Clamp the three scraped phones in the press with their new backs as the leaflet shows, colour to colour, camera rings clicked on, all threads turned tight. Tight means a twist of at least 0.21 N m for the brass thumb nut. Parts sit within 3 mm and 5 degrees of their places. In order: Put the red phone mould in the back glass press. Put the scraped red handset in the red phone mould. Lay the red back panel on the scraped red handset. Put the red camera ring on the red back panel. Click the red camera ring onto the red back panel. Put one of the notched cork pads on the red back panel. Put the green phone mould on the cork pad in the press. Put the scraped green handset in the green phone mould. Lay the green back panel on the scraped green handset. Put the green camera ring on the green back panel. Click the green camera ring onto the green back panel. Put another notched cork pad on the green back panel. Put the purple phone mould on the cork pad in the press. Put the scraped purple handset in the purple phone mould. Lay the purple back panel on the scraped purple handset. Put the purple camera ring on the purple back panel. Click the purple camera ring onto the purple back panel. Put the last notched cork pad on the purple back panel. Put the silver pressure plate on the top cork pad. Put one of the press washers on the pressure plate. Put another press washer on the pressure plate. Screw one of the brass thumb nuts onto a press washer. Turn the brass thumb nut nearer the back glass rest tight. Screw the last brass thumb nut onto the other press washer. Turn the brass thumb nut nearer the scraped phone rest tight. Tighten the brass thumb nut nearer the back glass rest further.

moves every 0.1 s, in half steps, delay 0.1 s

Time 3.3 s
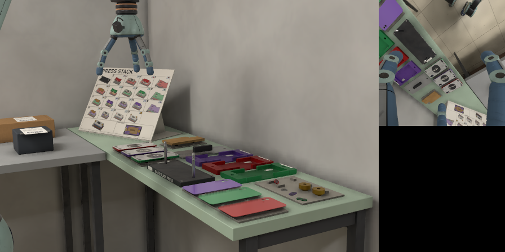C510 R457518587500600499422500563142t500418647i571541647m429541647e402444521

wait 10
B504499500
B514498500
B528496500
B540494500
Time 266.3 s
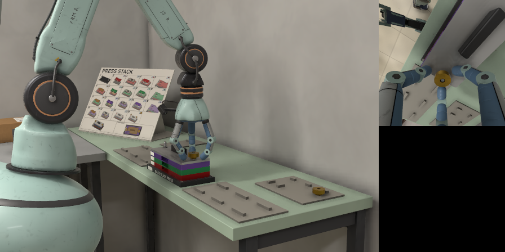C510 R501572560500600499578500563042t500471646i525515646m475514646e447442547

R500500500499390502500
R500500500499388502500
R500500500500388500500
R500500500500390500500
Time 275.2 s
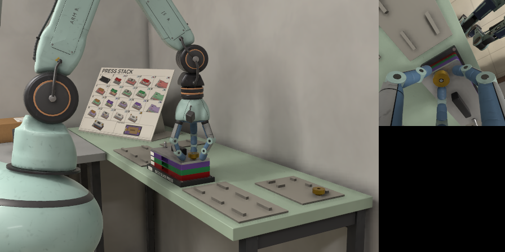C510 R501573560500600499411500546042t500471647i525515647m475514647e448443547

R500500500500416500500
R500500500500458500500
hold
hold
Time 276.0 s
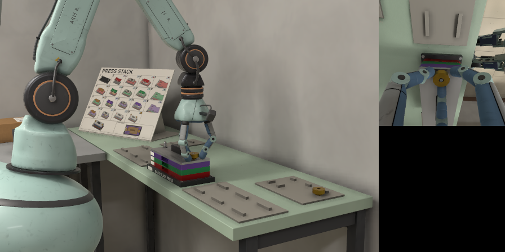C510 R501573560500600499400500498029t500478647i520512647m481511647e448443547

Rt500517491i479488487m521488487
Rt500523488i475485483m526485482
Rt500516493i482490490m519490490
R500498500500508500500t500514494i484491491m517491491
R498498499500546500500
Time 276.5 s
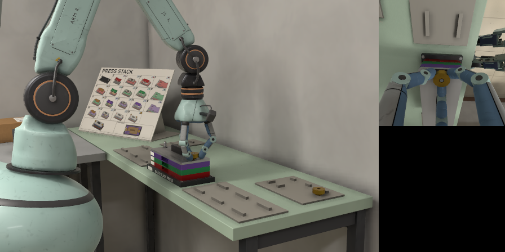C510 R501573561500600499400500498023t500480645i516509645m483509645e448443547

R498498499500588500500
R500498500500608500500
R501498498500612500500t500517492i481490489m519489489
R499498497500610500500t500519490i478489486m522487486
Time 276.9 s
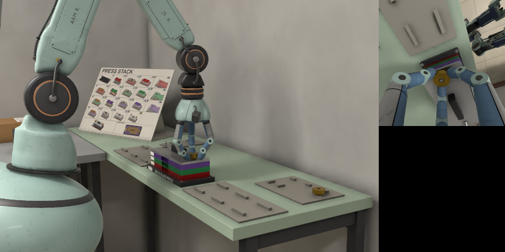C510 R501573561500600499414500551023t500479646i517509645m483510645e448443547

R498498499500612500500t500521489i476487484m524485484
R498498499500612500500t500520489
R498498499500610500500
R498498499500612500500
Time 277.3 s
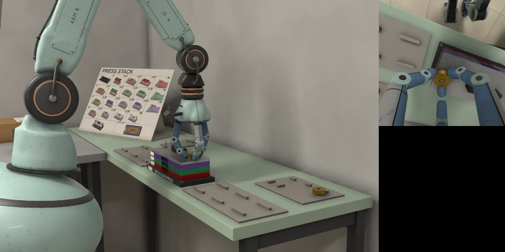C510 R501573560500600499469500595023t500480645i516510645m483509645e448443547

R498498499500612500500
R498498499500610500500
R498498499500610500500
R498498499500612500500
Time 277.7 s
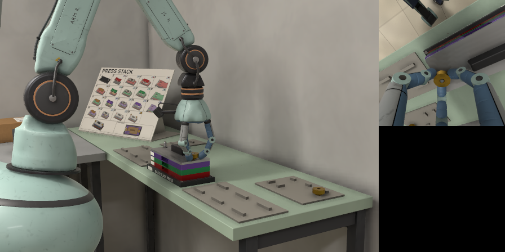C510 R501573560500600499550501586023t500481645i516510645m483509645e448443547

R500498500500612500500t500519490i477485484m525486483
R500498500500610500500
R498498499501610498500
R498498499501610498500
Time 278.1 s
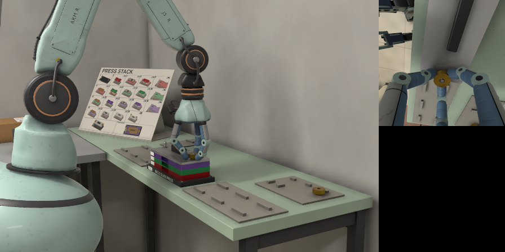C510 R501573560500600499599501510023t500481645i516510645m484510645e448443547

R500496500500612500500
R500496500500612500500
R500498500500612500500
R498498499500612500500
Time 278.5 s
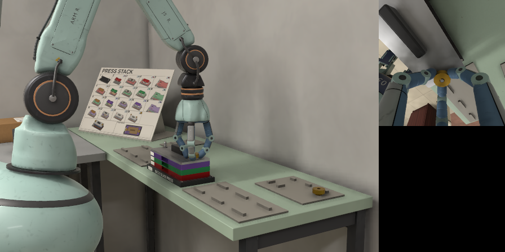C510 R501573560500600499575499433023t500481645i517509645m484510645e448443547

R500496500501610498500
R500496500501610498500
R500496500500610500500
R500496500500612500500
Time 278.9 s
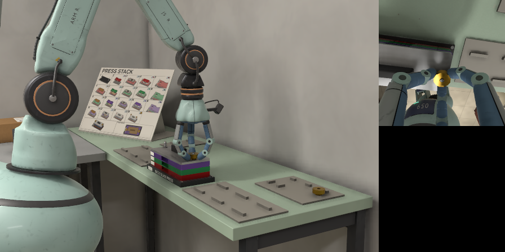C510 R501573561500600499500499400022t500480645i517509645m484509645e448443547

R500496500500612500500
R499496497501612498500
R499496497501604498500
R498496499500564500500i475487484m524487484
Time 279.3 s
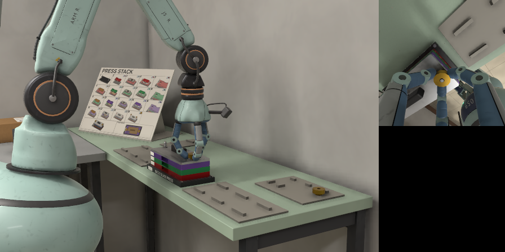C510 R501573561500600499426500433023t500480645i517509645m484509645e448443547

hold
R499496497500504500500
hold
Rt500515493i481489489m519491489
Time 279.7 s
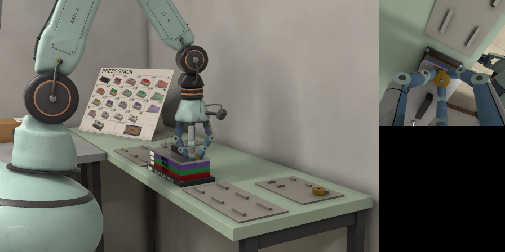C510 R501573561500600500410500457023t500480645i516510645m484509645e448443547

Rt500505498i493496497m507497497
Rt500499500i501500500m499501500
R500498500t500497500i503502500m498502500
R500500500500492500500t500496500i504503500m497502500
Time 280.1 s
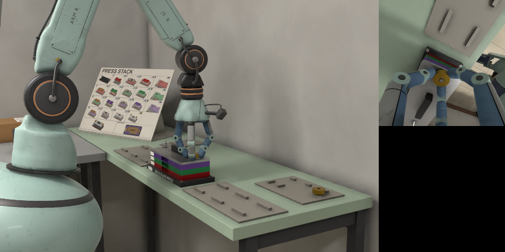C510 R501573560500600500410500457027t500478646i517510645m481510646e447443547

R500500500499460502500t500493500i507504500m493505500
R500500500499424502500i506503501m494504501
R500500500500408500500i505502501
R500500500500406500500
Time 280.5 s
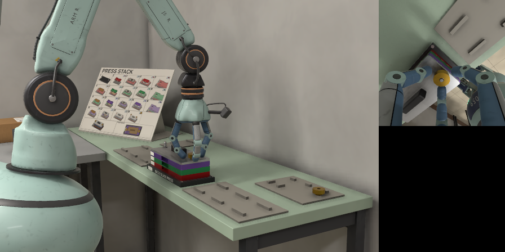C510 R501573560499600499426499433039t500472646i523514645m476513646e448443547

R500500500500404500500
R500500500500404500500m499501500
R500500500500406500500
R500500500500406500500
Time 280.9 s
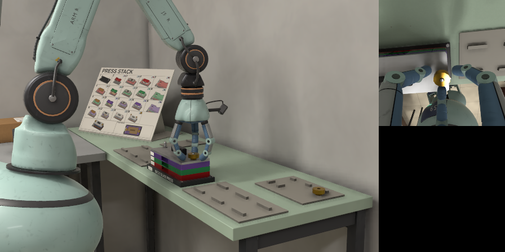C510 R501573560500600499497499400043t500471646i525514646m475515646e448443547

R500500500500406500500
R500500500500406500500
R500500500500406500500
R500500500500412500500
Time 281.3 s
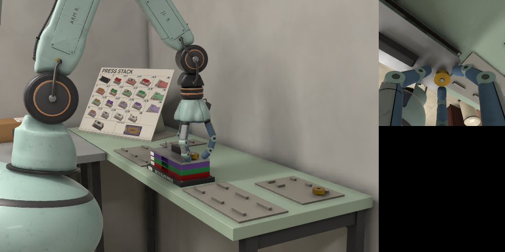C510 R501573560500600499556499417043t500471646i525514646m474515646e447443547

R500500500499446502500
R500500500499480502500
R500500500500496500500
hold
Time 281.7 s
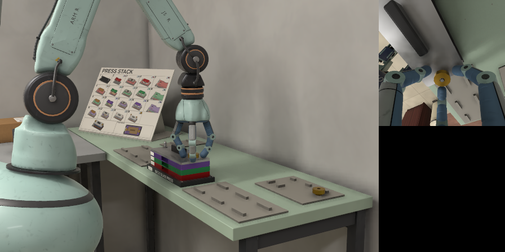C510 R501573560500600499585500448044t500471646i525514646m474515646e448443547

R500500500
Rt500505500i496498500m504497500
Rt500511500i491495500m510494500
Ri490495500
Rt500501500i498499500m502499500
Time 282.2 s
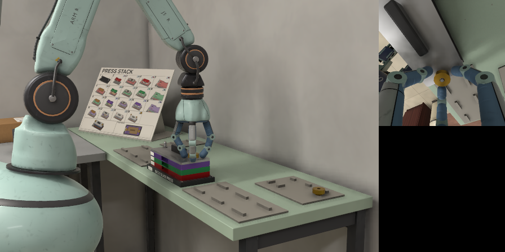C510 R501573560500600499585500448039t500473646i524514646m476514646e448443547

Rt500504498i493496497m506496497
Rt500510495i487492493m512493493
Rt500513494i484491491m516491491
Rt500509496i488493493m511494494
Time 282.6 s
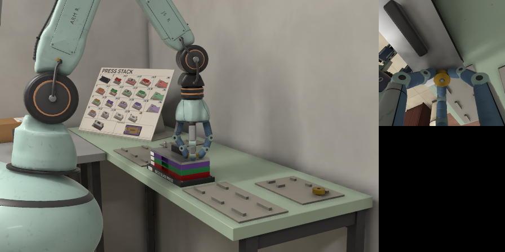C510 R501573561500600499585500448025t500480646i518510646m483510645e448443547

R500498500500508500500i489494495
R500498500500546500500t500508497
R500498500500588500500
R500498500500606500500
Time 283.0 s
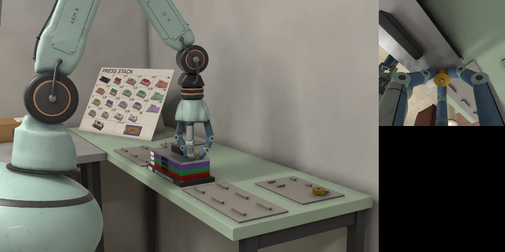C510 R501573561500600499570500429024t500480645i518509646m483510645e448443547

R500498500501610498500t500510496i485494493m512492494
R500498500501610498500t500511495i483493491m514491492
R500498500500612500500t500513494i482492490m516490491
R501498498500612500500
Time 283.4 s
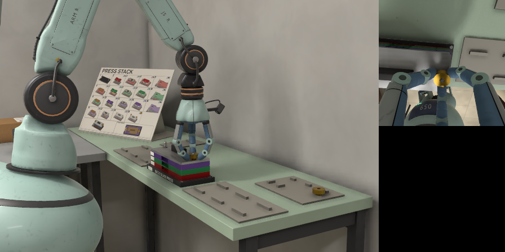C510 R501573561500600500506500400024t500480645i518509646m483510645e448443547

R498498499500612500500
R498498499500610500500
R500498500500602500500
R500498500500564500500
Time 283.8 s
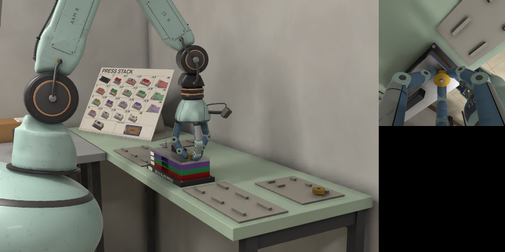C510 R501573560500600500423500436023t500480645i517509645m483510645e448443547

R500498500500524500500t500508497i488497495m510493495
Rt500509496i487496494
Rt500510495i484495493m513491493
Rt500509496i487496494m510493494
Rt500503499i496498498m504497498
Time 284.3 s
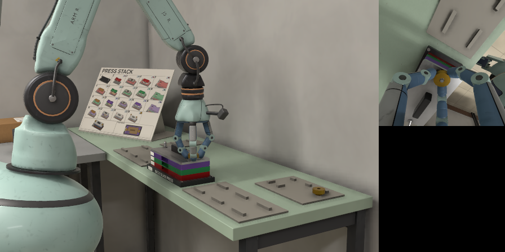C510 R501573561500600500412500452024t500480645i518509646m483510645e448443547

Rt500499500i501500500m499501500
Rt500497500i503501500m497502500
R498498499t500495500i504503500m496502500
R498488499t500492500i506505500m493503500
R500476500t500494501i505504501m494503501
R500464500t500496501
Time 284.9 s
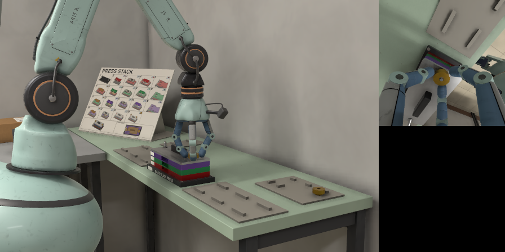C510 R501572560500600500412500452035t500474646i522512646m479513645e447442547

R500462500
R500476500
hold
hold
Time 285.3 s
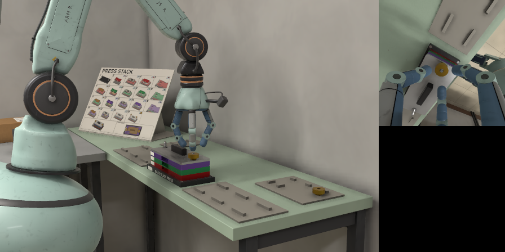C510 R501565560500600500412500452042t500471647i525514647m475514646e442440545

R500500500
R503500499500496500500t500501500i499500500
R518500492500476500500t500507498i491496497m508495497
R533500486500456500500t500502500i498499500m502499500
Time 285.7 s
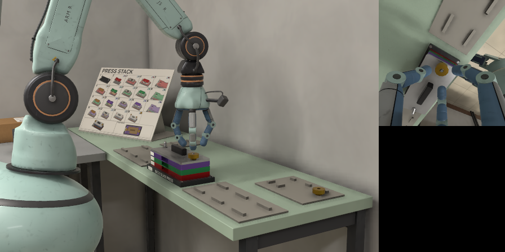C510 R501565560500600500413500451042t500471647i525514647m475515646e442440545

R538500484500448500500t500509497i490494496m510494496
R535500485500444500500t500498501i503501502m498501502
R535500485500444500500
R533500486500444500500i505503502m495503502
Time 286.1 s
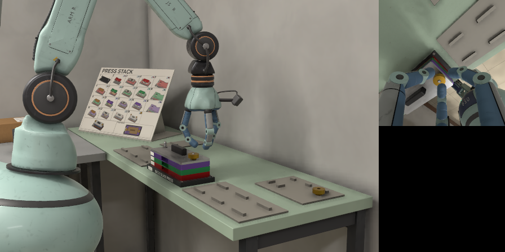C510 R508565557499600500436499423027t500477645i518510645m482511644e447442545

R533500486498444499500
R530500487498444499500
R528500487500446500500
R530500487501444498500
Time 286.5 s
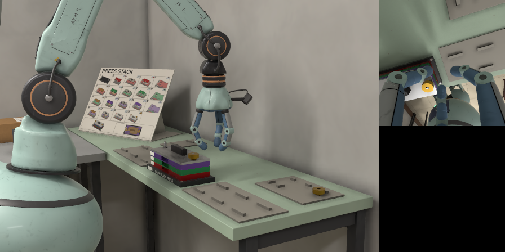C510 R515565555499600499469499405038t500473647i523513647m477513646e452444546

R527500489500444500500
R527500489500444500500
R527500489500444500500
R527500489500444500500
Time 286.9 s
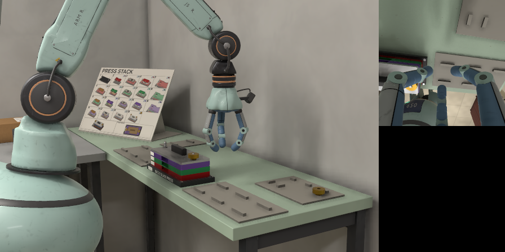C510 R522565552500600499516499401038t500473647i523513647m477513646e456445545

R527500489500444500500
R526500488500444500500
R525500490500446500500
R525500490500444500500
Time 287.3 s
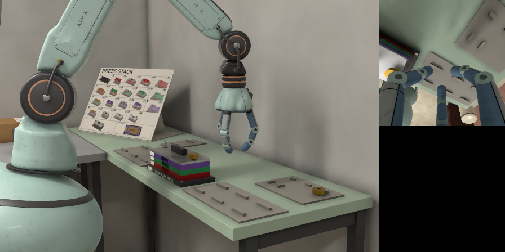C510 R527565549499600499555500416038t500473647i523513647m477513646e460447545

R525500490500444500500
R525500490500444500500
R525500490500444500500
R525500490500444500500
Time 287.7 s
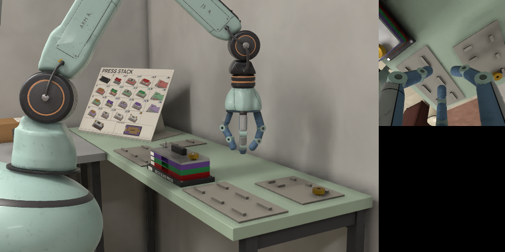C510 R532565547499600500581500442038t500473647i523513647m477513646e464449544

R525500490500446500500
R525500490500446500500
R523502489500444500500
R525500490501444498500
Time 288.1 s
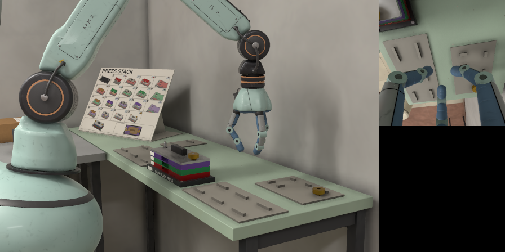C510 R538565544499600500599501485038t500473647i523513647m477513646e468452543

R525500490501444498500
R523500489500444500500
R525500490500444500500
R525500490500446500500
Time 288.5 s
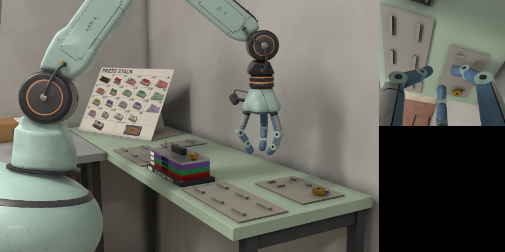C510 R544565542499600500596501528038t500473647i523513647m477513646e472454542

R525500490500446500500
R525500490500444500500
R526502488500444500500
R526502488500444500500
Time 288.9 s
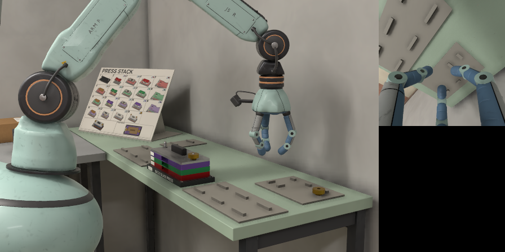C510 R549565540499600500576501565038t500473647i523513647m477513646e476456541

R525504490500444500500
R525506490501444498500
R526508488501444498500
R527508489498446499500
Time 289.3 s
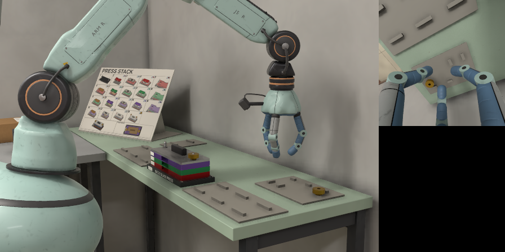C510 R554565538499600500547501588038t500473647i523513647m477513646e480460540

R525508490498446499500
R525510490500444500500
R526512488500444500500
R527514489500444500500
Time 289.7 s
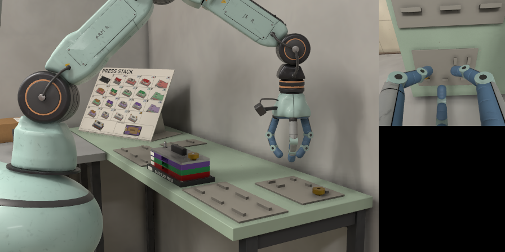C510 R560568535499600500502501600038t500473647i523513647m477513646e484464539

R527516490500444500500
R525518490501446498500
R526520488501446498500
R527522489500444500500
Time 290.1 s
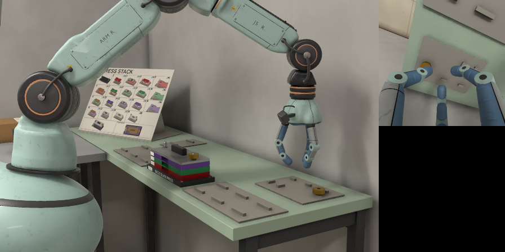C510 R566571532499600500461500592038t500473647i523513647m477513646e489469537

R527526489500444500500
R527528489500446500500
R527526489500458500500
R526524488501472498500
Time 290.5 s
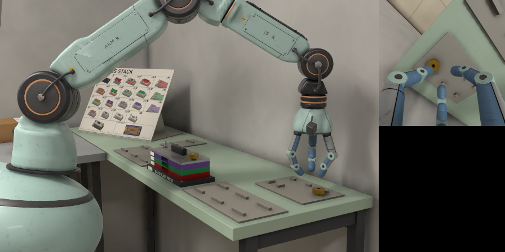C510 R572577530499600500427499568038t500473647i523513647m477513646e495476536

R515518493501486498500
R505508498500494500500
hold
R502500501
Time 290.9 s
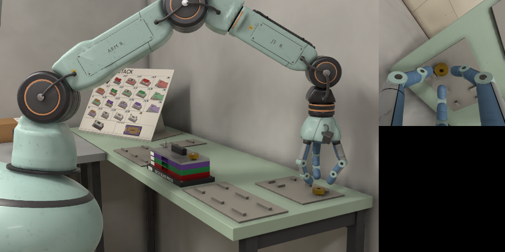C510 R576580528499600500418499557038t500473647i523513647m477513646e498480534

hold
R500500500
R498502499
R499512497500494500500
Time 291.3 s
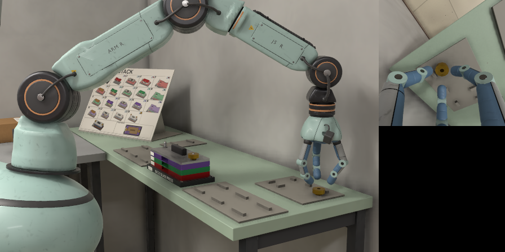C510 R576580528499600500418499557038t500473647i523513647m477513646e498480534

R499524497500488500500
R498528499500490500500
R500524500
R500520500
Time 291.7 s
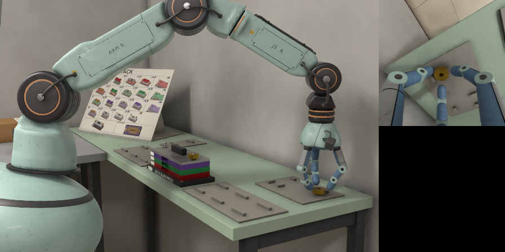C510 R576584528499600500415499552038t500473647i523513647m477513646e499482534

R500516500
R500510500
hold
hold
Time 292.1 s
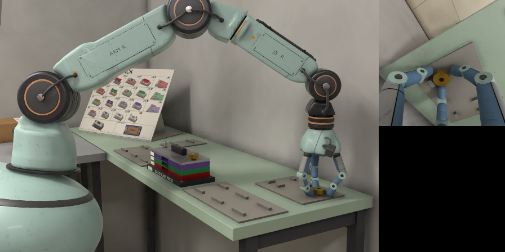C510 R576588528499600500414499552038t500473647i523513647m477513646e500483534

Rt500505500i496498500m509495500
hold
Rt500505500i496497500m504498500
R501502498500498500500t500505500i496497500m504498500
Rt500501500i496497500
